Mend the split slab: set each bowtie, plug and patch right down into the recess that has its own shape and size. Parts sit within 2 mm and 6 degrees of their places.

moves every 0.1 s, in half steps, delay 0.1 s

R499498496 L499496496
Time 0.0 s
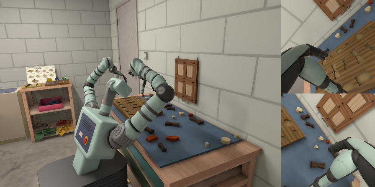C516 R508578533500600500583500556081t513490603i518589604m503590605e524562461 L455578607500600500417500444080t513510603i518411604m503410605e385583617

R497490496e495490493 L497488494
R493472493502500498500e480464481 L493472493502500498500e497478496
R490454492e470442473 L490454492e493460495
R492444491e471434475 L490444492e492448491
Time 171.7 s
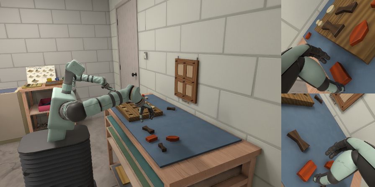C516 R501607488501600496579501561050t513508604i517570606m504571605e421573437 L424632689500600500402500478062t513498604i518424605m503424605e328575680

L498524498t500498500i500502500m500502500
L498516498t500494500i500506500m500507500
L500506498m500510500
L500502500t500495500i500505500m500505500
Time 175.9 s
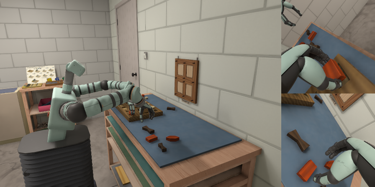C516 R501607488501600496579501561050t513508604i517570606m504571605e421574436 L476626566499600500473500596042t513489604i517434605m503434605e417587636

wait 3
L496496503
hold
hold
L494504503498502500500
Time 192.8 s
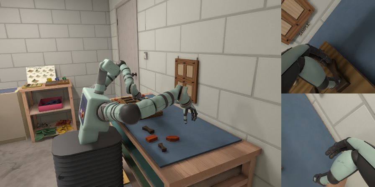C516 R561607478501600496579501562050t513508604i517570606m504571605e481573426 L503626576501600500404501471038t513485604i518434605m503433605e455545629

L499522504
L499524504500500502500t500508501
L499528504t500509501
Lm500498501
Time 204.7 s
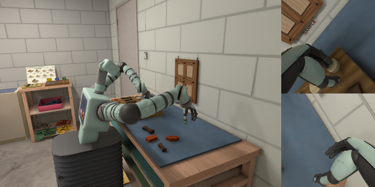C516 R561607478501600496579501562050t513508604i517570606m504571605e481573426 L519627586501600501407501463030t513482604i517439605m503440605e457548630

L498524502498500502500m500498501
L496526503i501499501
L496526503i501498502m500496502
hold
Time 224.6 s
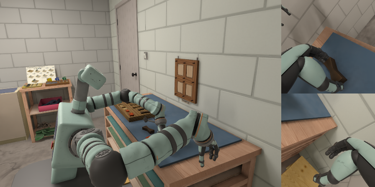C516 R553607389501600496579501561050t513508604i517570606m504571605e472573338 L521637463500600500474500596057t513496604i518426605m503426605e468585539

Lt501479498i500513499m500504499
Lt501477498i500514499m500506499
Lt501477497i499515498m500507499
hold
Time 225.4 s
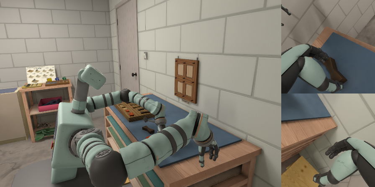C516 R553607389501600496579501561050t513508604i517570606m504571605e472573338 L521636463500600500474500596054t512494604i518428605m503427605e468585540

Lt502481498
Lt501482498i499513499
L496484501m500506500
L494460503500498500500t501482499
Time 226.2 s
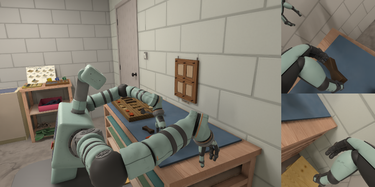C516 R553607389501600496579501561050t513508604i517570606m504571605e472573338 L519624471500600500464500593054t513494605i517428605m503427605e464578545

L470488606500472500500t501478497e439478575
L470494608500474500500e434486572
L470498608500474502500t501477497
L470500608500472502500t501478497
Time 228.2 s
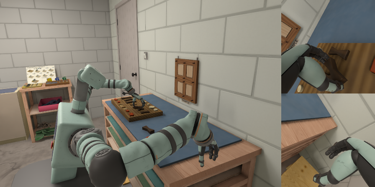C516 R553607389501600496579501561050t513508604i517570606m504571605e472573339 L489622589500600499401500515054t513495604i518428605m504427605e394574585

L471496605502472500500
L471496605502472500500
L472500599502474502500
L475504592502476502500
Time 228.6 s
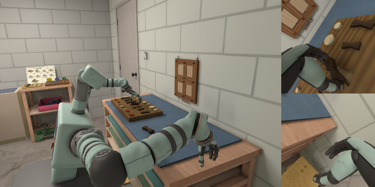C516 R553607389501600496579501561050t513508604i517570606m504571605e472574339 L483622613500600499400500494054t513494605i518428605m504427605e392574585

L480510575502482500500
L487514547502488500500
L494512523
L497504507
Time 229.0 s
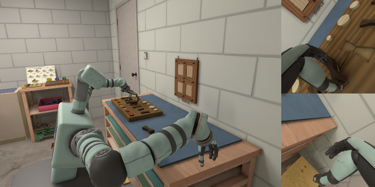C516 R553607390501600496579501561050t513508604i517570606m504571605e472574339 L479625627500600500402500482054t513494605i518428605m504427605e394576585

hold
Lt502478498i499515499m500507500
hold
hold
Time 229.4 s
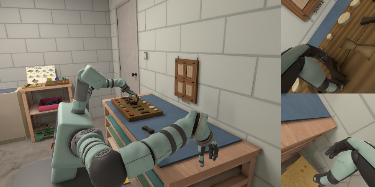C516 R553607390501600496579501561050t513508604i517570606m504571605e472574339 L479626627500600500402500482054t513494605i518428605m504427605e394577586

Lm500507499
L502498498
Lt502477497
hold
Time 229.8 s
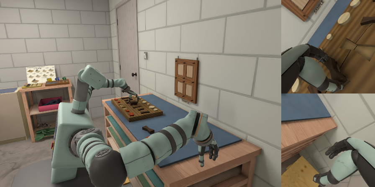C516 R553607390501600496579501561050t513508604i517570606m504571605e472574339 L479626627500600500402500482054t513494605i518428605m503427605e394577586

L498496498
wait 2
L496500499
L494504499500498498500t501478498
L496506499
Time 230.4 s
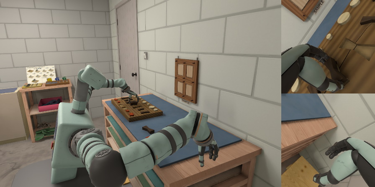C516 R553607390501600496579501561050t513508604i517570606m504571605e472574339 L479626627500600500402500482054t514494605i518428605m503427605e394577586

L498506498
L498506500
L498506500
L498510500
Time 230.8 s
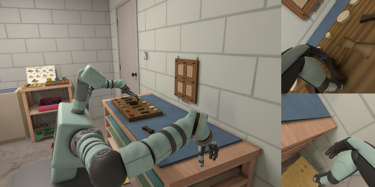C516 R553607389501600496579501561050t513508604i517570606m504571605e472574339 L479628627501600500402501481054t513494605i518428605m503427605e394577586

L498512500
hold
hold
L498502502t500488500i500508500m500503500
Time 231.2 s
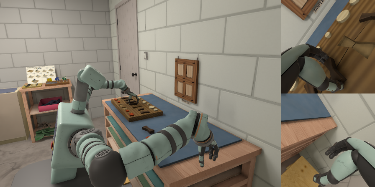C516 R552607389501600496579501561050t513508604i517570606m504571605e472574339 L479629627501600500402501481054t513494605i518428605m503427605e394577586

L498498502t499500500i500501500m500500501
L498494500500500498500t500501500i500499500m500499500
L498488500t500501500i500498500m500498500
L498480500t500501500i500497500m500497499
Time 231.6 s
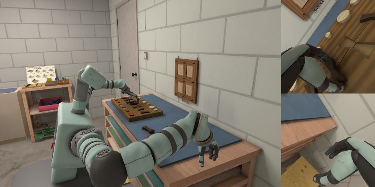C516 R553607390501600496579501561050t513508604i517570606m504571605e472574339 L479628628501600500402501481057t513497605i518427605m503427606e394577586

L498474498i499500500m500503500
L499478494i499500500m500510500
L500486492500500502500t500492500i500505500m500502500
L499492494t501475498i500516499m500505499
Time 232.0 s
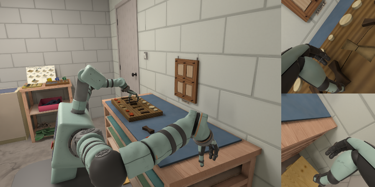C516 R552607389501600496579501561050t513508604i517570606m504571605e472574339 L479624627501600500402501481056t513497605i517426605m503431606e394577586

L499494496t499497500i501503500m500504500
L498496498t499499500i500504500
L498498498t500497500i500504500m500501500
L498500498t501479496i500514498m500504499
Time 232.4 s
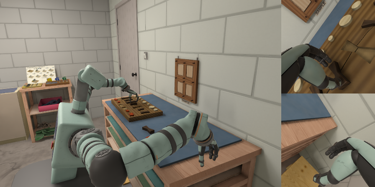C516 R553607390501600496579501561050t513508604i517570606m504571605e472574339 L479624627501600500402501481040t513488605i518434605m503435605e394576585

L498502498t500500499i500501500m500501500
L500506498t500505500
L500510500
L498514500
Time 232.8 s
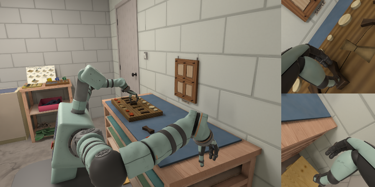C516 R553607390501600496579501561050t513508604i517570606m504571605e472574339 L479625627501600500402501481033t513483604i518438605m503436605e394577586

L498518502i500497500
L499526504498500502500t499503501
L497530505
L497528505i500498500
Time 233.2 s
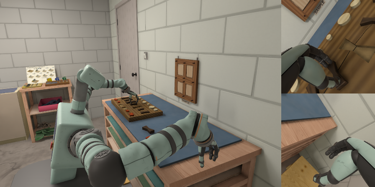C516 R552607389501600497579501561050t513508604i517570606m504571605e472573339 L480627627501600500402501481034t513484604i518437605m503437604e395577586

L497528507t499503501
L497530507
Lt499504501i500498501
Lm500499501
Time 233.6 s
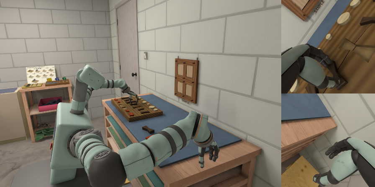C516 R552608389501600497579501561050t513508604i517570606m504571605e473573339 L479627627501600499402501481034t513484604i518437605m503436605e396578586

hold
L496524503t499507500i500494500m500496501
L499500494500502500500t500514500i500487500m500490501
L504472477500506500500t500516500i500486500m501488501e489482494
L511464441502514500500t500512500i500492500m501488501
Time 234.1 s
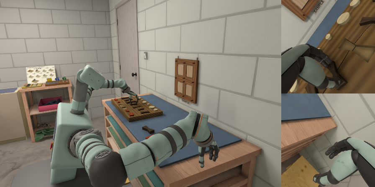C516 R553608389501600496579501561050t513508604i517570606m504571605e473574339 L480627626500600499402500481042t512488604i517432605m503435605e395578586

L513470408502522500500t500501500i500501500m500498500
L516482393500526500500t500496500i500504500m500502499
L518492393500526500500m500504499
L521498396498526498500t500497500
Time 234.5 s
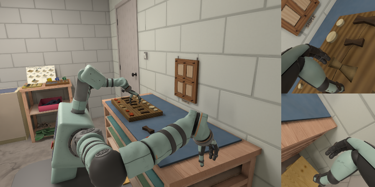C516 R552607389501600496579501561050t513508604i517570606m504571605e472573338 L483622609500600500400500496057t512497604i518427605m504426606e391574585

L523500398498526498500t500498500
L523498396498526500500
L520496394498526500500
L520496394500526500500e535492499
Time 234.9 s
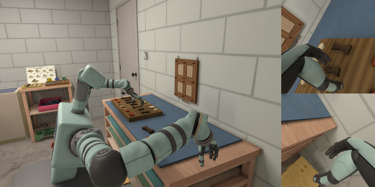C516 R553607390501600496579501561050t513508604i517570606m504571605e472573339 L488622586500600500401500515052t513494604i518428605m504428605e392574585

L520498394498526500500e538490499
L521498396498524500500e542492498
L521498398498524500500
L521496398500526500500
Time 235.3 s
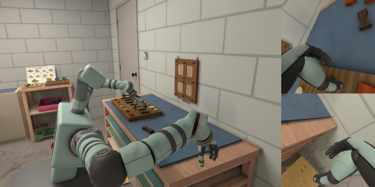C516 R553607389501600496579501561050t513508604i517570606m504571605e472573339 L493622563500600500406500534052t513493604i518428605m504428605e400572584

L519496399500526498500
L519498397498526498500
L519498397498526500500
L519498399498524500500e571490478
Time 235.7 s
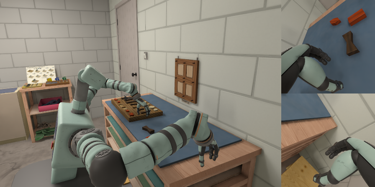C516 R553607389501600496579501561050t513508604i517570606m504571605e472574339 L498621540500600500415500552052t513493604i518428605m504428605e412571583

L521496398500524498500
L519496399500526498500
L519498397498526500500
L519500399498524500500
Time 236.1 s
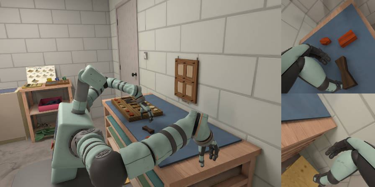C516 R553607389501600496579501561050t513508604i517570606m504571605e472574339 L503621517500600500426500568052t513493604i518428605m504428605e428569577

L519504400500524498500e576502453
L517514409500524498500e570510452
L513522422498520498500e559518458
L507528452498512498500
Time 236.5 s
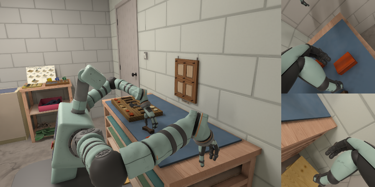C516 R553607389501600496579501561050t513508604i517570606m504571605e472573338 L508623494500600500441500580052t513493604i518428605m504428605e445569566

L502526479500506498500
L499516494
hold
hold
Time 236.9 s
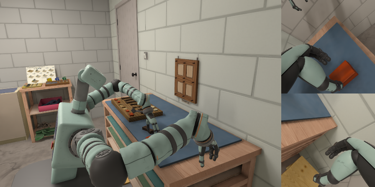C516 R553607389501600496579501561050t513508604i517570606m504571605e472573338 L509629487500600500446500584052t513493604i518428605m504428605e450572562

hold
hold
hold
L495498505
hold
